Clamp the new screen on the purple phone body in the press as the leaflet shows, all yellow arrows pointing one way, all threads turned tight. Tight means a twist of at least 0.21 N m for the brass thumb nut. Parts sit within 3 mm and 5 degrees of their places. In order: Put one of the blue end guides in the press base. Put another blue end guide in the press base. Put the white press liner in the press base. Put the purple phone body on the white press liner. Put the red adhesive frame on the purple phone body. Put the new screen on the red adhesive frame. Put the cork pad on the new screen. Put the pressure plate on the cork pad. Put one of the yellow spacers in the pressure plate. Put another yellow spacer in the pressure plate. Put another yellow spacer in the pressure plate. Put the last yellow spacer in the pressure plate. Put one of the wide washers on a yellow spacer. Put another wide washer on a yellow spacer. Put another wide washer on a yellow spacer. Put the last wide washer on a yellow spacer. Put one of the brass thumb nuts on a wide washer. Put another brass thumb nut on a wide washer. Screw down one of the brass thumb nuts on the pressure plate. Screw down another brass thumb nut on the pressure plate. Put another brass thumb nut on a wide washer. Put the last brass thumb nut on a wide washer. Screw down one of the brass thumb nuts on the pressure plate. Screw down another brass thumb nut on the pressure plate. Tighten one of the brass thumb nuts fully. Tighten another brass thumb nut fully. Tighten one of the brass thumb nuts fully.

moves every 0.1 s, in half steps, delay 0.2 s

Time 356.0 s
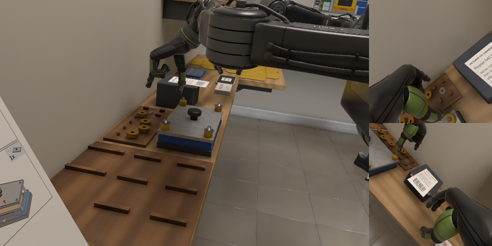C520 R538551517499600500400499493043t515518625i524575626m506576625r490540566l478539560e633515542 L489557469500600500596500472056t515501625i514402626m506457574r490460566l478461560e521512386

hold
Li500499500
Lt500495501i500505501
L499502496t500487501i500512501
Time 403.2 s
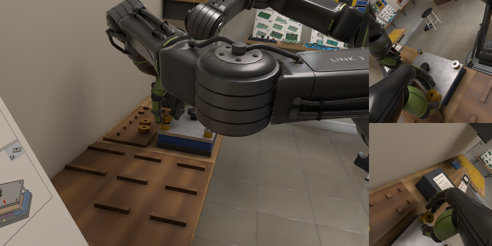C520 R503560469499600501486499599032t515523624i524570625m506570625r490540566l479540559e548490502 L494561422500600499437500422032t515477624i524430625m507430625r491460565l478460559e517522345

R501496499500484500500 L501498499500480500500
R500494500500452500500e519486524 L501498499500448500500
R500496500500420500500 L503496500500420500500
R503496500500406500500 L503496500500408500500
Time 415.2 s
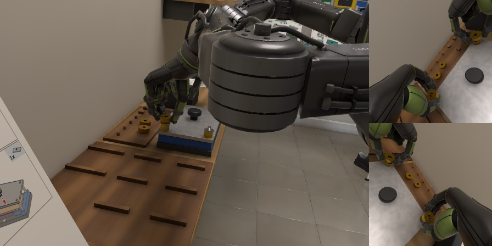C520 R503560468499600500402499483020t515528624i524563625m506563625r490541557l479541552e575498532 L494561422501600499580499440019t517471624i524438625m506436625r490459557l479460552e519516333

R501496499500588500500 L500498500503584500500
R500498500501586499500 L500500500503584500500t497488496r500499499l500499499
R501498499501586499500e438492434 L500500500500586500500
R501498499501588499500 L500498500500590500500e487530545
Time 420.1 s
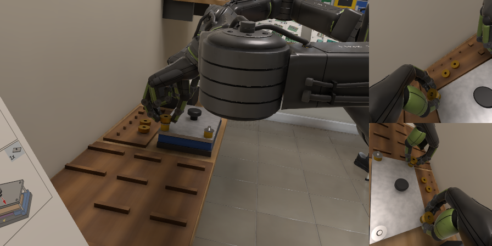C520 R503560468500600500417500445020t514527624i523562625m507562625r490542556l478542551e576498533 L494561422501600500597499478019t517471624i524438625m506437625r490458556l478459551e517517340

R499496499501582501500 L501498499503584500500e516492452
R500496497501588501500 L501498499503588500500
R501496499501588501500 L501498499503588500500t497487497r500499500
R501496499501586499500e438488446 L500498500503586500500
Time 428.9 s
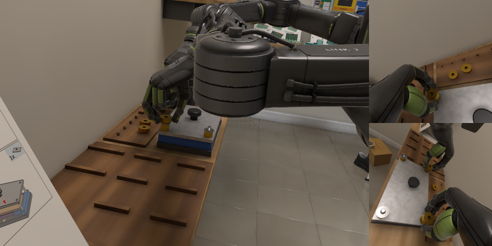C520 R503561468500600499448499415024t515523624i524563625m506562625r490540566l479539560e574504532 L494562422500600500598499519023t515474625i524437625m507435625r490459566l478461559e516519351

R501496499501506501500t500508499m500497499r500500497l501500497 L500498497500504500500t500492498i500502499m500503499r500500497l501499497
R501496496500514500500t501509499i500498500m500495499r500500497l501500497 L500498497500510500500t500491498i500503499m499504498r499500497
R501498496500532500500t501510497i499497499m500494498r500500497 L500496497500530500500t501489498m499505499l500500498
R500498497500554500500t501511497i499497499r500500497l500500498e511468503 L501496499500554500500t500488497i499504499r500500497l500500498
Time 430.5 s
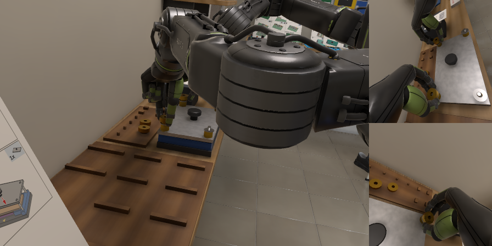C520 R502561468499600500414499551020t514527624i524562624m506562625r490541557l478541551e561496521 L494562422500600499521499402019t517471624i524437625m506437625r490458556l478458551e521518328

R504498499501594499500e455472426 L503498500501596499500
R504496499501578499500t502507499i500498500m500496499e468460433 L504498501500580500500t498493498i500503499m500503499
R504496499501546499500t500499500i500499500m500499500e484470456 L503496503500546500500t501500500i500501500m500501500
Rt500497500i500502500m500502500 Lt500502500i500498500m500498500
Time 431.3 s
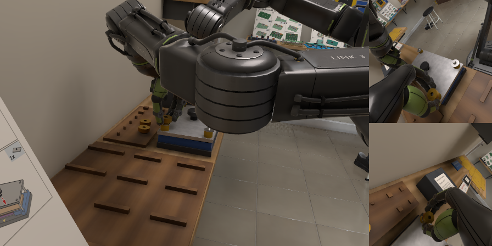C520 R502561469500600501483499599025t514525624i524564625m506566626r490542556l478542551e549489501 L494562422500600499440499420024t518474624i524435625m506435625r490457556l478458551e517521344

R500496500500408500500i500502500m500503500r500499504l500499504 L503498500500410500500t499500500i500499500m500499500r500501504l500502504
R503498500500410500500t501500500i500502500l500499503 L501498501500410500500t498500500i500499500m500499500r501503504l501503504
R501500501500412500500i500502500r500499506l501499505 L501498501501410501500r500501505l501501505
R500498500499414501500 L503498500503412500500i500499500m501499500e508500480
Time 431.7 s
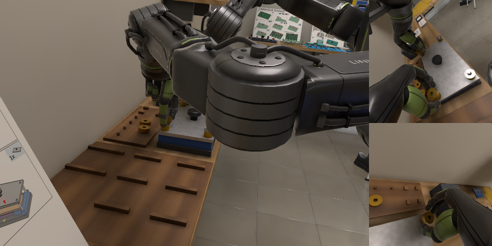C520 R502560468500600501432499574030t514523624i524568625m506569625r490541558l478541552e556487511 L494562422501600499491499400031t517477624i524431625m506431625r490458558l478459552e520520332

R500498500497412500500r500500504l500500503 L501498499501412499500r500500503l501500503
R500498500499412499500r500500502l500500502e556510549 L500498500500410500500r500500502l500500502
R503500500499414499500r500500502 L500496500500412500500r500500502l500500502
R503498500497422500500 L500496500500422500500r500500502
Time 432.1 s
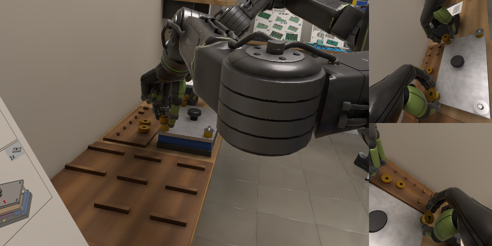C520 R502561468500600501401500516032t515523624i524569625m506571625r490540564l478540557e568490525 L494562422501600500554499416032t515477624i524430625m506430625r490459563l479461557e521519327

R500498500497432500500l501500501 L500498500499432501500r500500502
R500498500499438501500 L501500499499436501500
R500496497499438501500l500499501 L501498499500436500500
R501496499499436501500e496548510 L501498499499436499500e485496558
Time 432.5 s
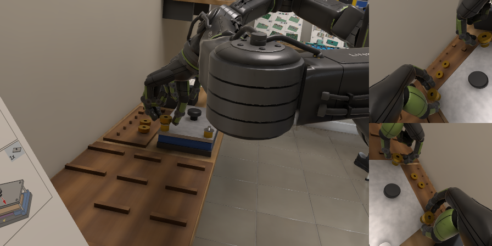C520 R503561468500600501409500459032t515523624i524570625m506571625r490540566l478540559e576492531 L494562422500600500592500460032t515477624i524430625m507430625r490460565l478461559e519519335

R501498499499436501500t500502500i500498500m500497500e492566509 L503498497499438499500t500496500i500503500m500503500
R503500500499452501500t500509500i500492500m500495500 L503498497499454499500t500495500i500504500m500504500
R501498499500472500500i500497500 L501498499500474500500t500495500i500504500m500504500e496488527
Rt500498500i500497500m500495500 L500498497500488500500t499500500i500504500m500505500
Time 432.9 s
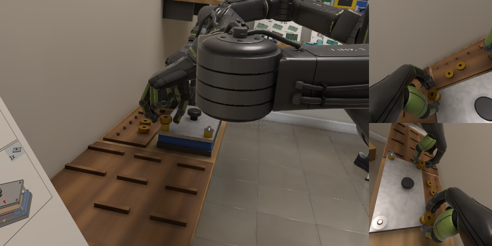C520 R503561468499600500437499422031t515524624i524569625m506570625r490540566l478539560e575501533 L494562422500600501600500506031t515476624i524430625m507430625r490460566l478461559e516519347

R501496496i500497501m500495500 Lt500501500i500504500m500504500
R501496496500500500500t500504499i499500500m500500499 Li500504500m500504500
Rt500511498i499498499m500499498r500500498l501501498 Lt501493499i499500500m500501500
Rt501515497i499497498m500497498r500500497 Lt501487497i499502499m499502499r500500498l501500498
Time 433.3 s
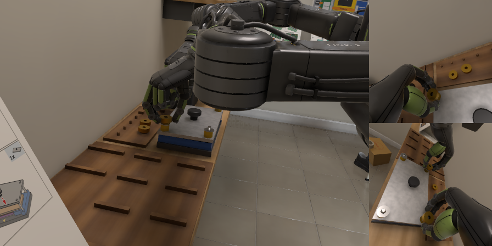C520 R503561468499600500447499415024t515525624i524564625m506564625r490540566l478539560e574504532 L494562422500600501598500519024t515474625i524436625m507436625r490460566l478461559e516517350

Rt500513497i500497499m500497499l501501497 Lt501483495i499504498m499504497r500500497
Ri500496499m500496499r500500497 Lt501485496l501499497
Rt501512497r500500497l500500498 Lt500488497i500505499m500506498r500500497
Rt501514497i499495499m500495499r500500497l500500498 Lt500487497i499506499r500500497l501500498
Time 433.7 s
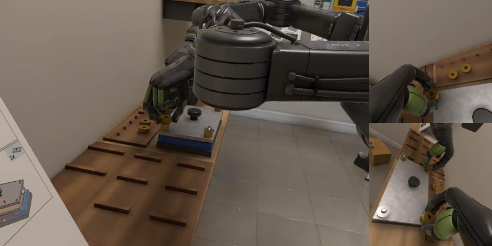C520 R503561468500600499447499415021t515528624i523563625m506564624r490540563l479540557e574504532 L494562422501600500598499519020t515472624i523437625m506436625r490460564l479461558e516517350

Ri499496499r500500497l500500498 Lt500486496m500507498l500500498
Rt501514496l500501498 Lt500488497i499505499m500505498r500500497l500500498
Rr500501497l500501498 Lt499490498i500503499m500504499l500500498
Rl500501498 Lr500499497l500499498
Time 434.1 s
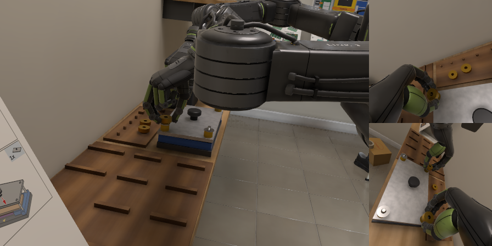C520 R503561468500600500447499415020t516528624i523562625m506563625r490540560l479540555e574504532 L494562422501600500598499519020t515472624i523437625m506436625r490460561l479460555e516517350

Rl500501498 Ll500499498
Rr500501499l500501498 Lt499488497m500504498r500499498l500499498
Lt500487497i499504499m500505498r500499499
Lt500485496i499505499m500506498l500499499
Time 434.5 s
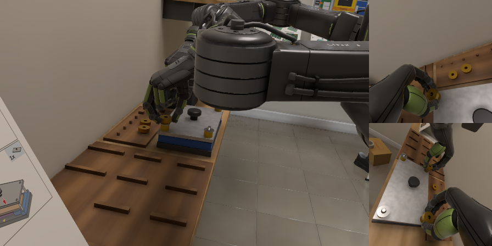C520 R503561468500600500447499415020t516528624i523563625m506563625r490541557l478541552e574504532 L494562422501600500598499519021t515472625i524437625m506436625r490459557l478459552e516517350

Rm499495498r499501499 Lr499499499
Lr499499499
Li499505498
hold
hold
hold
hold
hold
hold
Lt499485496r500499500
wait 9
Rt500513497r500501500
Rt500506499i500498500m500498499 Lt498485496i500504499m500506497
Rt500499500i500501500m500501500r500499500
Rt500498500i500503500m500503500r500499500
Rt500496500i500505500m500505500
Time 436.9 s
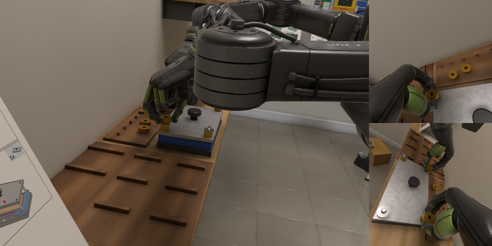C520 R503561468500600500447499415020t515528624i523563625m506563624r490543556l478542551e574504532 L494562422501600500598499519020t515472625i523437625m506437625r490457556l478458551e516517350

Rt500495499i500507500m500506500r500499502l500499501
Rt500496500m500505501r500499506l501498505
Rt500498500i500504501r500499506l500499504
Rm501502501l501498504
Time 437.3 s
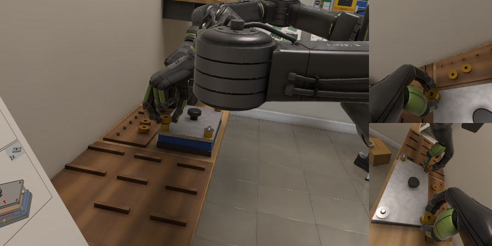C520 R503561468499600499447499415030t515523624i523567625m506568624r490541557l478542551e574504532 L494562422501600500598499519020t515472625i524437625m507437625r490457556l478458551e516517350

Rt500501500r500500502l501498503
Rr500500502l501499503
Rr500500502
Rr500500502l500500502
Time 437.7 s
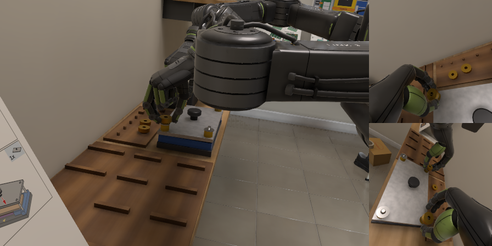C520 R503561468500600500447499415035t515521624i523572626m506571625r490540563l479539556e574504532 L494562422501600500598499519020t515472625i524437625m507437625r490457556l478458551e516517350

Rr500500502 Lt499486496m499506498
Rl500500501 Lt499494498i500502499m500503499
Lt500501500i500499500m500499500
Lt500503500i500497500m500497500
Lt500504500i500495500m500495500
Lt500506500i500493500m500493500r500501502l500501501
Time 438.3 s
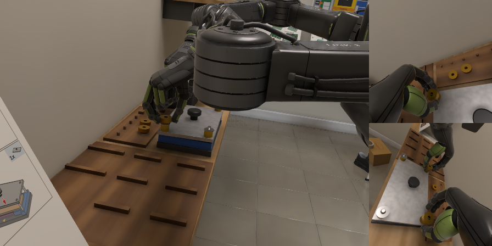C520 R503561468500600500447499415035t515522624i523572626m507572626r490540566l479539559e574504532 L494562422501600500598499519023t515474625i524437625m507436625r490457556l478458551e516517350

Lr500502506l501502505
Lt500502500i500496501r500501504l500501503
Lt500499500r500503504l501502505
Lr500502504l501501504
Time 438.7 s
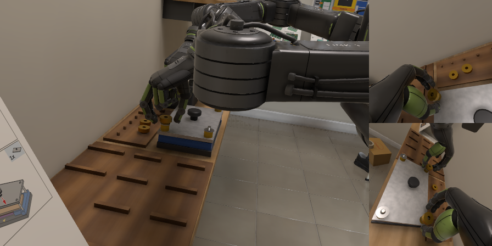C520 R503561468500600500447499415035t515522624i523572626m507572626r490540566l479539559e574504532 L494562422500600500598499519035t515480625i524430625m507429625r490459560l478460554e516517350

Ll501501504
hold
Lr500499502
Ll500500501
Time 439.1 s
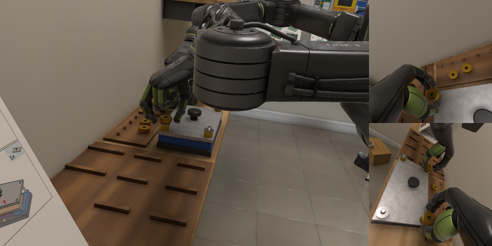C520 R503561468500600500447499415035t515522624i523572626m507572626r490540566l479539559e574504532 L494562422500600500598499519035t515478625i524428626m507428625r490461565l479461559e516517350

L499482501500506500500
L493460507500516500500
L479466522500542500500
L464490537500572500500
L453508546501588501500e504506473
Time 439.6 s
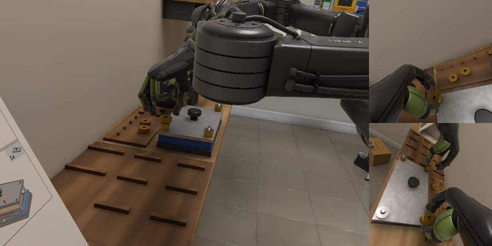C520 R503561468500600500447499415035t515522624i523572626m507572626r490540566l479539559e574504532 L492557424501600500600499509035t515478625i524428626m507428625r490460566l479461560e516515350

Re497508500 L451516547501590501500e503510483
L465534536501568501500
L482556519503536500500
R501498499 L496548504503514500500
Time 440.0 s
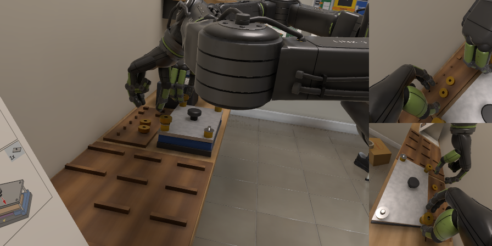C520 R503561468500600499447499415035t515522624i523572626m507572626r490540566l479539559e574504532 L482559433501600499587499450035t515478625i524428626m507428625r490460566l479461560e516515346

L501520499
hold
hold
L501518499
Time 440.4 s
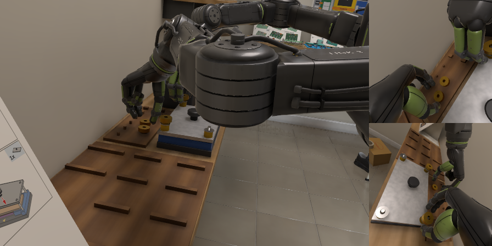C520 R503561468500600500447499415035t515522624i523572626m507572626r490540566l479539559e574505533 L481567435501600500581499441035t515478625i524428626m507428625r490460566l479461560e517520346

L503534500
L503536500
L501526499
L501514499
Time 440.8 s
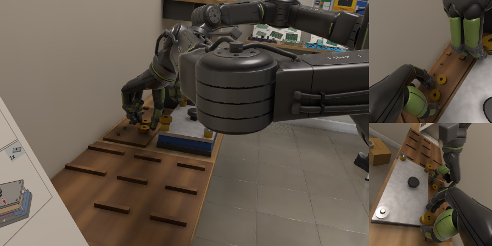C520 R503561468500600500447499415035t515522624i523572626m507572626r490540566l479539559e574505533 L481572435501600500581499441035t515478625i524428626m507428625r490460566l479461560e517523346

hold
hold
Lt500494500i500506500m500504501
hold
Lt500494500i500506500m500505500
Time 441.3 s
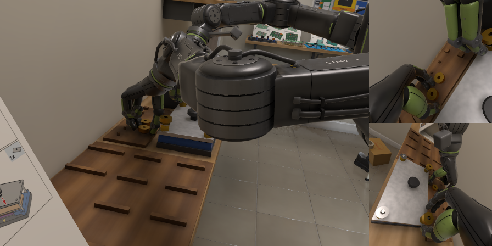C520 R503561468500600500447499415035t515522624i523572626m507572626r490540566l479539559e574505533 L481574435501600500581499441035t515478625i524429626m507428625r490460566l479461560e517525346

Lt500494500i500506500m500506500
Lt500494500i500506500m500506500
Lt500499500i500507500m500503500
Lt501495498i499502499m500502499
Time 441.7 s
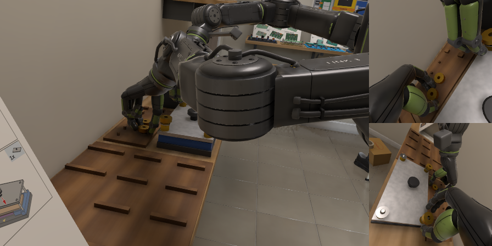C520 R503561468500600500447499415035t515522624i523572626m507572626r490540566l479539559e574505533 L481574435501600500581499441024t515473625i524435626m507434626r490460566l479461560e517525346

Lt501490497i499503498m499503498r500500498l500500498
Lt502485496i498505498m499505498r500500497l501500497
hold
Lt501487497i499506498m500506498r500500497l501499497
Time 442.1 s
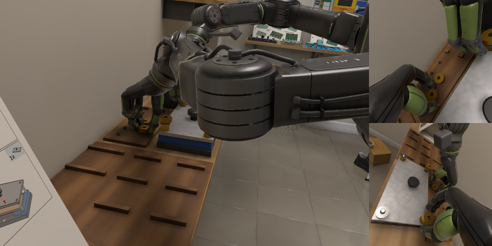C520 R503561468500600500447499415035t515522624i523572626m507572626r490540566l479539559e574505532 L481574436501600500581499441021t515472625i524437626m506435625r490460566l478461559e517525346

Lt501488497i499507498r500500497
Ll500500498
Lt500488497r500500497l500500498
hold
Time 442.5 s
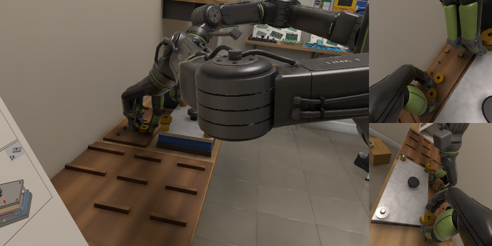C520 R503561468500600500447499415035t515522624i523572626m507572626r490540566l479539559e574505532 L481574435501600500581499441020t515471624i524437626m506435625r490460561l479460555e517525346

L503498497r500499497l500499498
L507482496
L518460493e497476492
L546438487499498501500i499506498r500499499l500499498e498464479
L577432478499492501500e501466473
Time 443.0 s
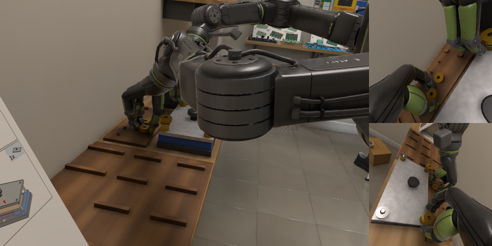C520 R503561468500600500447499415035t515522624i523572626m507572626r490540566l479539559e574505533 L482574435501600500581499441020t514471625i524437626m506435625r490459558l478459553e517524346

L600446466500480500500e502476477
L608470454500468500500r499499499e503486483
L608480446499456499500e500490497
L600482443499450499500e497490514
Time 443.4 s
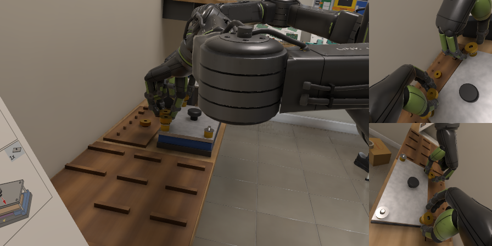C520 R503561468499600500447499415035t515522624i523572626m507572626r490540566l479539559e574504533 L496561431500600500585500447020t514471624i524437625m506435625r490458557l478458551e517518341

L570488451499452499500e495486517
L536494463499460499500e496474518
L514498480499476499500e497474511
L504498493
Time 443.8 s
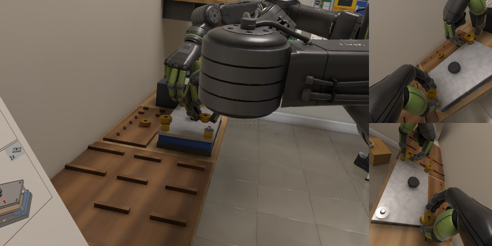C520 R503561468500600500447499415035t515522624i523572626m507572626r490540566l479539559e574505532 L516558420500600501598500478020t514471624i524437625m506435625r489458556l478458551e517515342

hold
hold
hold
L503502500
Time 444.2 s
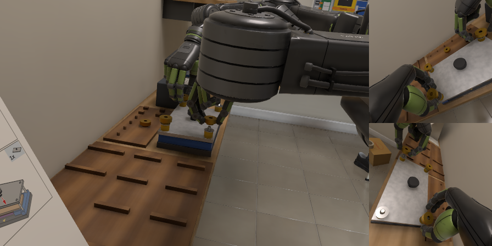C520 R503561468500600500447499415035t515522624i523572626m507572626r490540566l479539559e574505532 L518558417500600500599500489020t514471624i524437625m506435625r489458556l478458551e517512343

L501506501e500488503
L500508500e500484500
L501506499e500488497
L503508497e500496497
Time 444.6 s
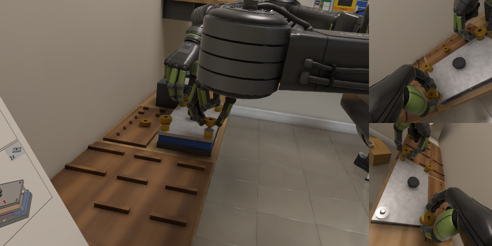C520 R503561468500600500447499415035t515522624i523572626m507572626r490540566l479539559e574505532 L518559418500600500599500489020t514471624i524437625m506435625r489458556l478458551e517511343

L501508499
L501504499
R501498499 L503498497
hold
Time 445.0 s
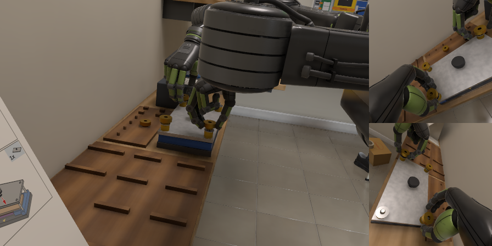C520 R503561468500600500447499415035t515522624i523572626m507572626r490540566l479539559e574505532 L518561418500600500599500489020t514471624i524438625m506435625r489458556l478458551e517510343

hold
hold
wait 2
R497466494500504500500
R488440486500512500500
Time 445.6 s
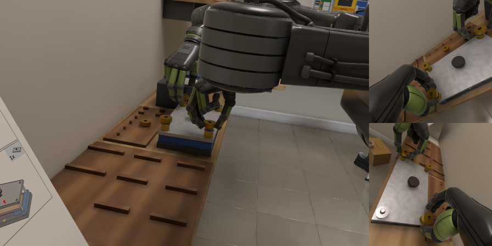C520 R503561468500600500447499415035t515522624i523572626m507572626r490540566l479539559e574505532 L518561418501600500599499489020t514471624i524437625m506435625r489458556l478458551e517510343

R463466461501534501500
R438510437503558500500
R428534425500566500500e424466432
R428538425499566501500e422486425 L501498499
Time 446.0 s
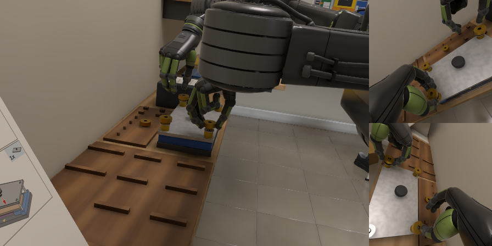C520 R497555463500600500433500426035t515522624i523572626m507572626r490540566l479539559e571501530 L518561418500600500599500489020t514471624i524437625m506435626r489458556l478458551e517510343

R440540439500556503500e432512432
R457540455500542503500
R476528474500526503500
hold
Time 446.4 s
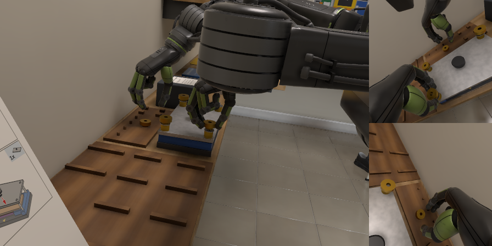C520 R482563449500600500408500462035t515522624i523572626m507572626r490540566l479539559e556498516 L518561418501600500599499489020t514471624i524437625m506435625r489458556l478458551e517510343

hold
hold
hold
R503518500
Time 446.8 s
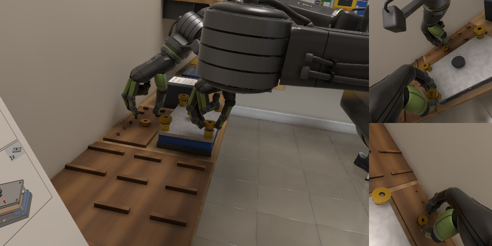C520 R480566447499600500405499469035t515522624i523572626m507572626r490540566l479539559e552500511 L518561418501600500599499489020t514471624i524437625m506435625r489458556l478458551e517510343

R503534500501500499500
R503536500
R501526499
R503516500
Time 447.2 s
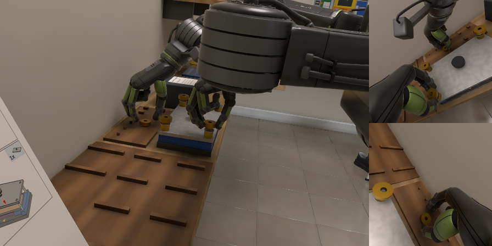C520 R480571447500600500405500469035t515522624i523572626m507572626r490540566l479539559e552502511 L518561418501600500599499489020t514471624i524437625m506435625r489458556l478458551e517510343

hold
hold
Rt500505500i500494500m500494500
hold
Ri500493500m500494500
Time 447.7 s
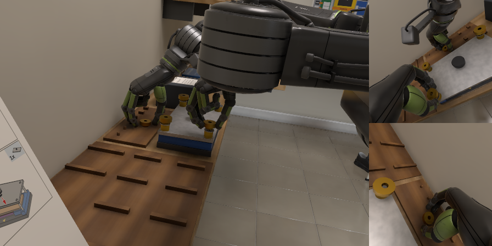C520 R480573447499600500405499469035t515522624i523571626m507572626r490540566l479539559e551504511 L518561418501600500599499489020t514471624i524437625m506435625r489458556l478458551e517510343

Rt500504500i500493499m500494499
Rt500504500i500493499m500494499
Rt500499500i500493500m500499500
Rt500503499i500498499m500499499
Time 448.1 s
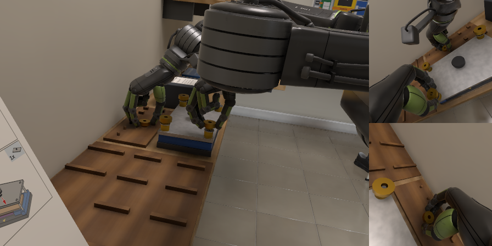C520 R480573447499600500405499469024t515526624i524565626m507565626r490540566l479539559e551504511 L518561418501600500599499489020t514471624i524437625m506435625r489458556l478458551e517510343

Rt500508498i499497499m499497499r500500498l500501498
Rt501514497i499496498m499495498r500500497l501500497
Rl501501497
Ri499494498m500494498r500500497l501501497
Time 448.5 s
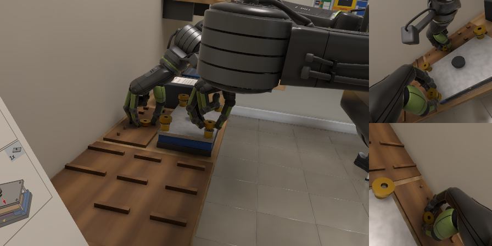C520 R480573447499600500405499469022t515527624i524563626m506563625r490540565l478539558e551504511 L518561418501600500599499489020t514471624i524437625m506435625r489458556l478458551e517510343

Ri499493498r500500497
Rl500500498
Rr500500497l500500498
hold
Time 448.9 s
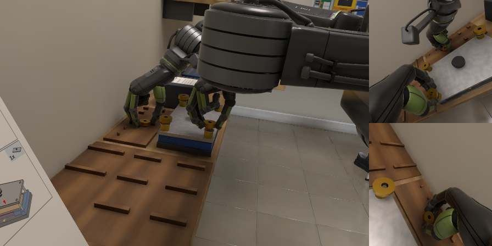C520 R480573447499600500405499469020t515528624i524563625m506563625r490541561l479540555e551504511 L518561418501600500599499489020t514471624i524437625m506435625r489458556l478458551e517510343

R503498500r500501497l500501498
R503480500
R506458500500494500500
R524448507500468500500r500501498l500501499
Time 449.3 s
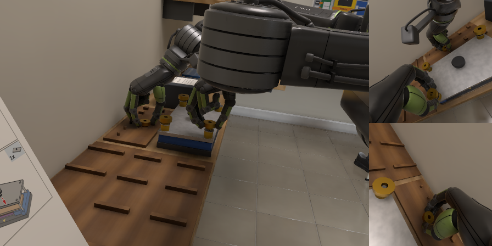C520 R480573447500600501405500469020t515528624i524563625m506563625r490541558l479541552e551504511 L518561418501600500599499489020t514471625i524437625m506435625r489458556l478458551e517510343

R543452513500440500500
R551466519497426500500
R553480518497424500500
R554486519499422499500
